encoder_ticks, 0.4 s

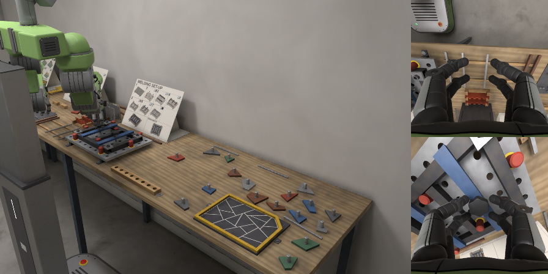R joints -52 45 6 51 134 128 133, 441 259 101, 0 0 -100, 60 80 0, 36, tips 18 -26 146, 18 26 146, -18 26 147, -18 -26 146. L joints 61 -22 89 44 57 -144 -95, 276 552 155, -1 0 -100, 2 100 0, 39, tips 18 27 146, 18 -28 146, -18 -27 146, -18 27 146. Torso joints 794. Base. Camera -631 -1396 873, 70 58 -41, 64 -77 0
1460,2561,2119,2626,3576,3501,3561,36,18,-26,146,18,26,146,-18,26,147,-18,-26,146,2742,1794,3064,2548,2697,405,966,39,18,27,146,18,-28,146,-18,-27,146,-18,27,146,794,0,0,2048

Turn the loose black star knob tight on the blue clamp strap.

1460,2539,2169,2594,3582,3493,3024,35,18,-26,146,18,25,146,-18,24,147,-18,-25,146,2742,1794,3064,2548,2697,405,966,38,18,27,146,18,-28,146,-18,-27,146,-18,26,146,794,0,0,2048
